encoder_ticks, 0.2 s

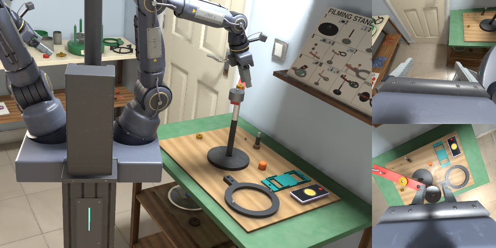R joints 73 -27 -5 111 -11 57 10, 85 -537 1187, 2 -34 -94, -100 -8 1, 42. L joints 7 -14 -8 121 32 54 76, 370 205 1194, 46 -61 -64, -87 -45 -20, 110. Torso joints 586. Base. Camera -1337 -54 1717, 88 -17 -44, -14 -98 10
2876,1738,1990,3312,1926,2696,2160,42,2130,1886,1960,3427,2414,2664,2917,110,586,0,0,2048

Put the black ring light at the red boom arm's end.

2971,1759,2031,3297,1989,2684,2093,42,2130,1886,1960,3426,2414,2665,2918,110,586,0,0,2048
